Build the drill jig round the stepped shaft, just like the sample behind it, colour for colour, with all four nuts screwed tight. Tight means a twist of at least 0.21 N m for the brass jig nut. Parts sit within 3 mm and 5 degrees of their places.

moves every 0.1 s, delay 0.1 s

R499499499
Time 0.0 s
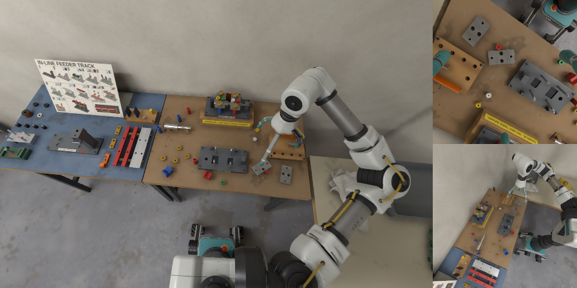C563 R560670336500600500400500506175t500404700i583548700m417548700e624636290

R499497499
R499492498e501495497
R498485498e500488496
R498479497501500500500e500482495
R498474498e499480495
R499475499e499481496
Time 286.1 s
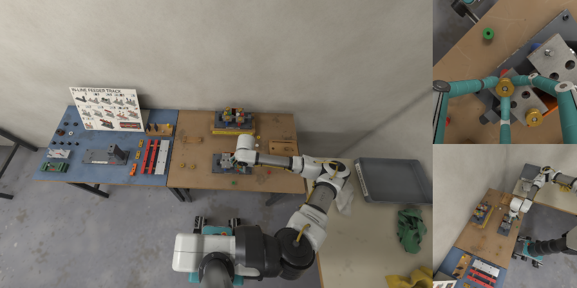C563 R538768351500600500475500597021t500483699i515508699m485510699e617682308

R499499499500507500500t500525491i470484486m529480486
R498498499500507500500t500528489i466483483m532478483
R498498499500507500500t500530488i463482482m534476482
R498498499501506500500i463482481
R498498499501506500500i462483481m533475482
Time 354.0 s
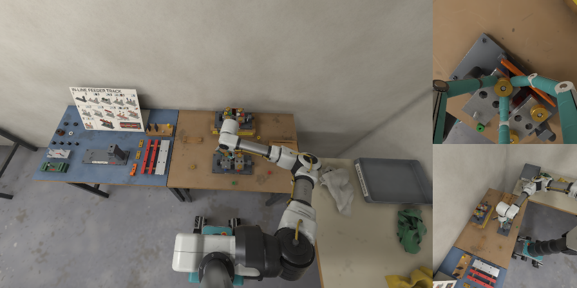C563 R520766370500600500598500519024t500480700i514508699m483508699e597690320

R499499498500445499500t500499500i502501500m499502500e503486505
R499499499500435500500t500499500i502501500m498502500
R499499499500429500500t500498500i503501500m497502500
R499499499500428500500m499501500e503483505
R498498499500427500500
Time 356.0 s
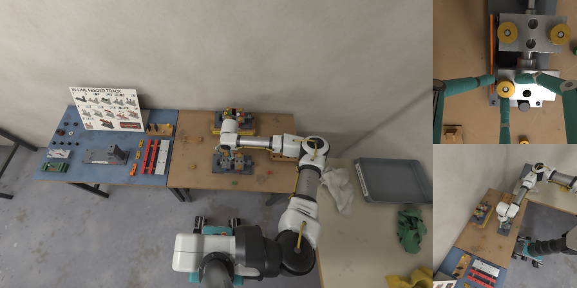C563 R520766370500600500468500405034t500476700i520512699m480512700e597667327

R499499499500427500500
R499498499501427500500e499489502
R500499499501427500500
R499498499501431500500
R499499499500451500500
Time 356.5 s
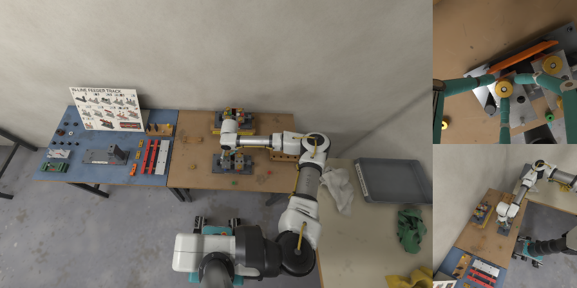C563 R520766370500600500568500427034t500476700i520512699m480512700e596662328

R498499499500474500500
R499499499
hold
hold
Rt500504500i498499500m503498500
R499499499500501500500t500509500i493496500m508495500
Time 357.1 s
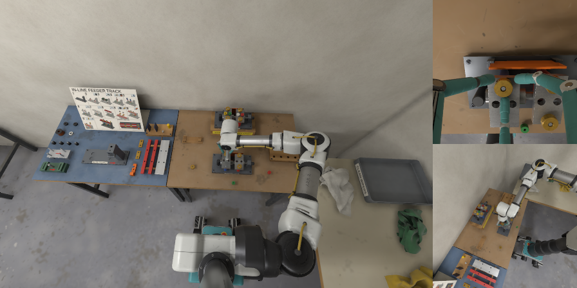C563 R520766370500600500583500444034t500476700i520512699m480512700e596662328

Rt500506500i491495500m505497500
R499499499t500501499i496498500m501500499
R499499499500501500500t500504498m504497498
R499499499500502500500t500515495i486492494m517490494
R499499499500505500500t500526491i473485487m530482487
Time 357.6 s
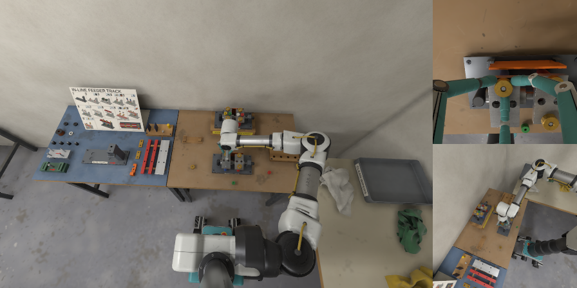C563 R520766370500600500582500443025t500481700i515508700m483510700e596662328

R499499499500510499500t500532487i465480481m537477481
R499499499500524499500t500531488i466481482e500500500
R499498498500539500500t500530488i466483483m536475481
R500498498500552500500i465484483m535474481
R500498499500560500500t500529489m534473481
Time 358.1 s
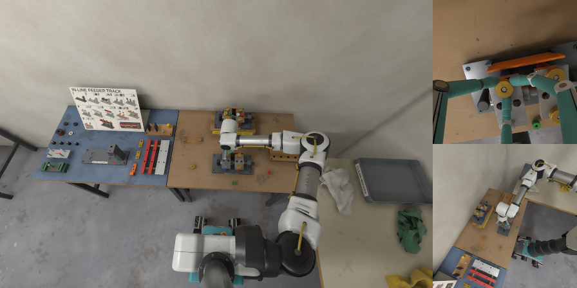C563 R520766369500600500560500420021t500483699i514506698m486512699e596663328

R499498499500564500500
R499498499500565499500e503508497
R499498499501565500500
R499498500500565499500i464485483m533472482
R499498500500566500500e503508497
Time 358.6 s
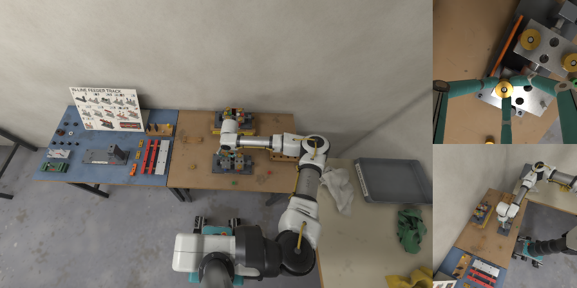C563 R520766369500600500470500405020t500484699i513507698m486512699e597667327

R499499500500566500500
R499498500501566500500
R499498501500566499500m534471481
R499499501500566499500e500509498
R499499502500566500500
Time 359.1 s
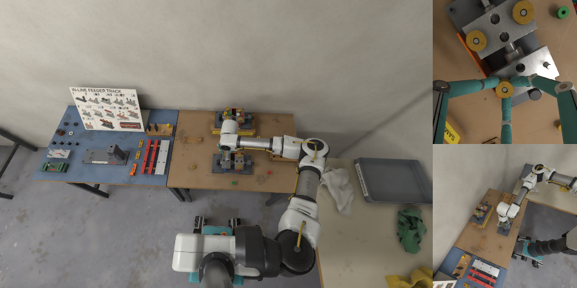C563 R520766369500600500404500472021t500484699i513508699m485512700e598672326

R500499501501565500500t500527489i463484482m533470481
R500498502501564500500
R501499502500558499500e501509497
R501499502500551499500
R501499502500541499500
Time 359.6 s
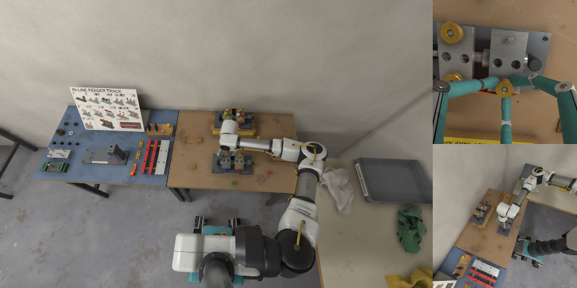C563 R519766369500600500420500560021t500484699i513508699m485511699e598676325

R502499501500533500500
R502499501500524500500i462485482m533470481
R502499501500517500500
R502499501500513499500
R502498501500510499500
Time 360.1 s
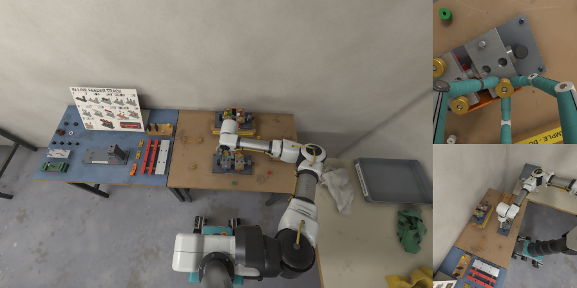C563 R520766369499600500451500587021t500484699i513508699m485511699e599678324

hold
Ri462486482m532469481
hold
hold
Rt500514495i480493492m518484492
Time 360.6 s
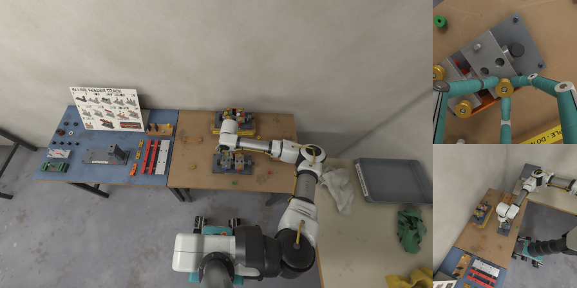C563 R520766369500600500457500590021t500483699i513508699m485510700e599679324

Rt500501500i500500501m501500500
Rt500499500i501500500m499501500
R502499500t500499500i500501500m498501500
Rt500499500i499501499m497500500
Rt500498500i499501499m497501500
Rt500493500i503504499m494502500
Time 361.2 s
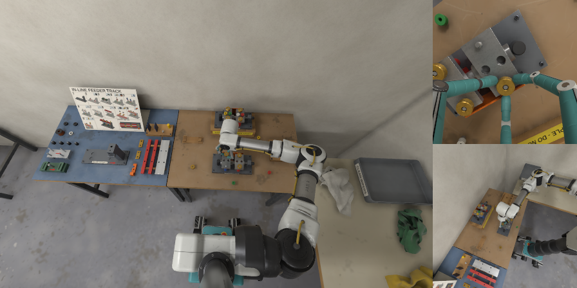C563 R520766370500600500457500590028t500481699i519509700m483512700e598679324

Rt500494500i504505499
Ri504504500
Ri502501500
hold
hold
Rm500499500
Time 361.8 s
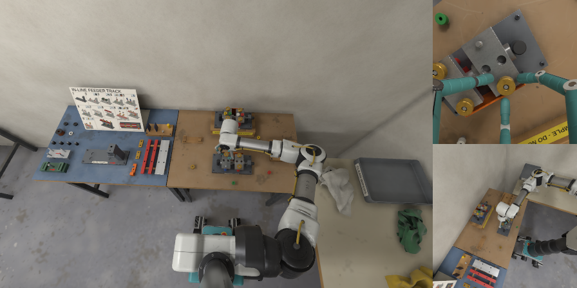C563 R520766370500600500457500590040t500474699i523514699m477513700e598679324

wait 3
R497499499t500505501i496497501m505497500
Rt500510501i492495501m510494500
R497499499t500512500i490494500m511494500
Rt500506500i495497500m505497500
R498499499t500507497i494496497m507496497
R498499499501501500500t500517493i481489492m521488491
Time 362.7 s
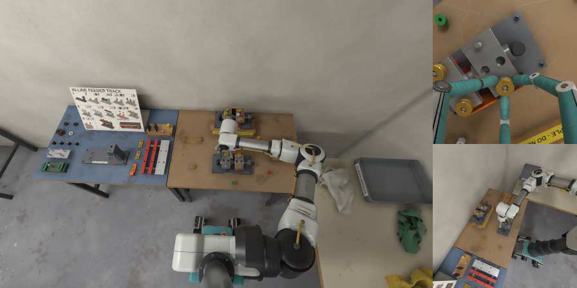C563 R519766370500600500457500590024t500482701i516510700m484509701e597679324

R498499499501502500500t500526489i470482485m532482484
R498498499500504500500t500530488i466480483m536480482
R498498499500505500500i465479482m536480481
R498498499500506500500i465478482m536480481
R498498499500506500500
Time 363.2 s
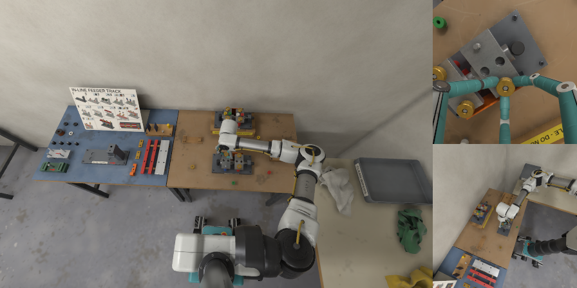C563 R519766369500600500462500592021t500484699i515510699m486508699e597679324

R498498499500506500500e501498500
Rt500526490i469481485m533481484
Rt500520493i475485489m526484488
Rt500522492i473484488m528483487
Rt500525491i469482486m531481485
Rt500528489i466481483m534479482
Rt500529488i464480482m536478481
R498498499500503500500
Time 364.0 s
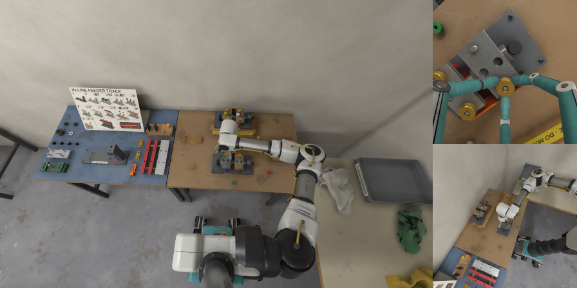C563 R519766369500600500467500594021t500484699i515509699m486509699e597679324

R498498499500505500500
R498498499500507500500
R498498499501507500500
hold
Rt500528489i463481482m535476481
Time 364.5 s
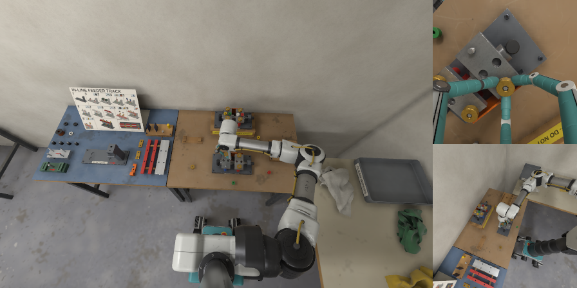C563 R519766369500600500475500597021t500484699i516508699m487510699e597679324

hold
Ri463482482m534475481
hold
hold
R498498500500503500500
R498498500500505500500i462483482m534474481
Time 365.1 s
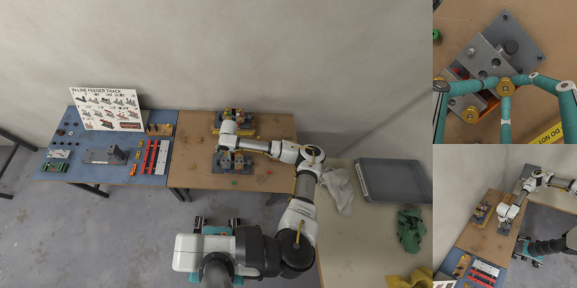C563 R519766369500600500475500597021t500484699i516508699m486510699e597679324

R498498500500507500500
R498498500500507500500
hold
hold
Ri462485482m533473481
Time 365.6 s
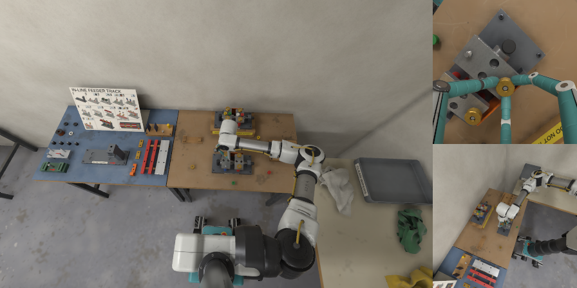C563 R519766369500600500483500599021t500484699i516508699m487510699e597680324

hold
hold
R498498499500503500500
R498498499500506500500i461486482m533472480
R498498500500508500500
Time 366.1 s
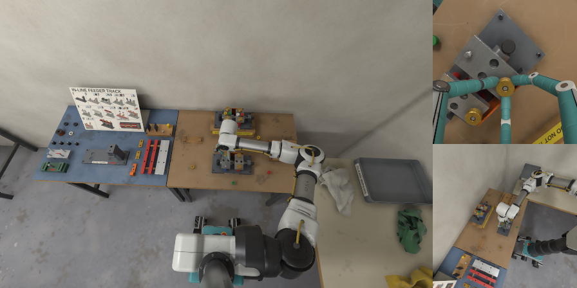C563 R519766369500600500485500599021t500484699i515508699m486510699e597680324

R498498500500507500500
R498498500500505500500m532471481
hold
hold
hold
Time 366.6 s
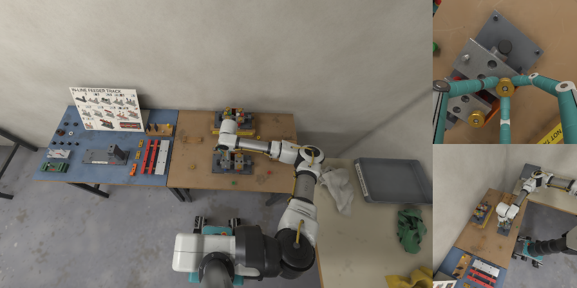C563 R519766369500600500492500600021t500484699i515508699m485508699e597681324

R499498499501503500500
R499498499501506500500
R499498499500508500500i462486482m534474480
R499498500500507500500
R499498500500505500500
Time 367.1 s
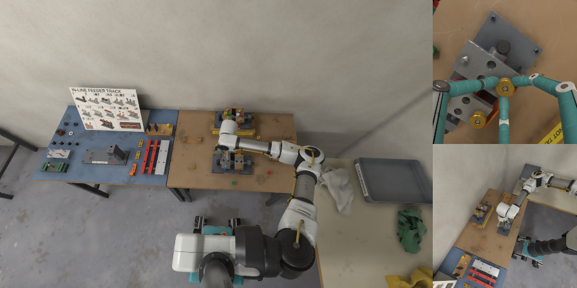C563 R519766369500600500498500600021t500484699i513511699m484506699e597681323

Rt500527490i465482483m536477481
hold
Ri466481483
Ri466481483m537478481
R499498499500501500500
R499498499500503500500
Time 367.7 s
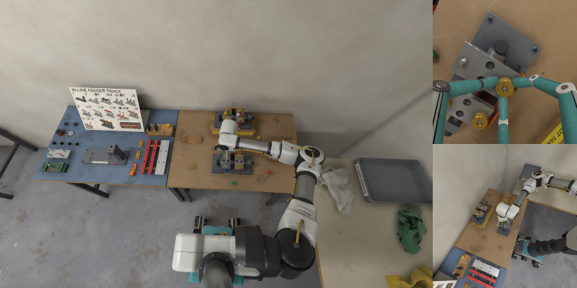C563 R519766369500600500501500600021t500484699i513511699m484506699e597681323

R499498499500505500500i466480483m537479481
R499498499500507500500
R499498499500507500500
R499498499500505500500i466480483m537478480
hold
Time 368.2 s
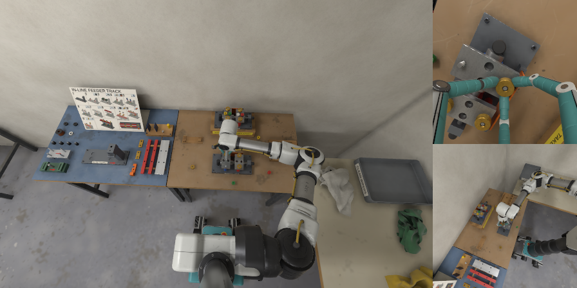C563 R519766369500600500509500600021t500484699i514509699m485508699e597682323

hold
R498498499
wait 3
R498498499500503500500
R498498499500506500500
R498498499500507500500e501498500
R498498499500507500500
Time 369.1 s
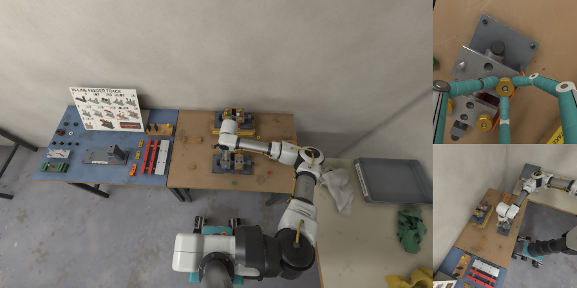C563 R519766369500600500513500599021t500484699i515509699m486508699e597682323

R498498499500505500500
hold
Ri464482482
hold
hold
Rt500514496i481491493m519487492
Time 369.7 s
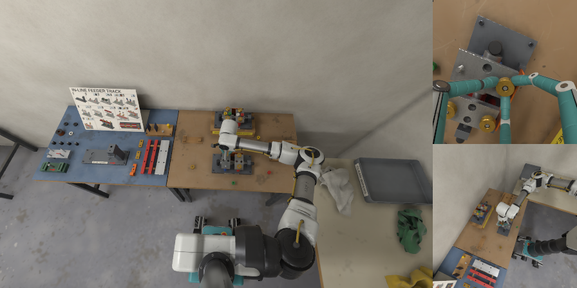C563 R519766369500600500518500598021t500484699i515508699m486509699e597682323

Rt500499500i500500501m500500501
Ri501500500m499500500
Rt500499500i501501500m499500500
Rt500499499i501501499m499500499
Rt500498500i502501500m499501499
Rt500493500i505503500m494503499
Ri505503500
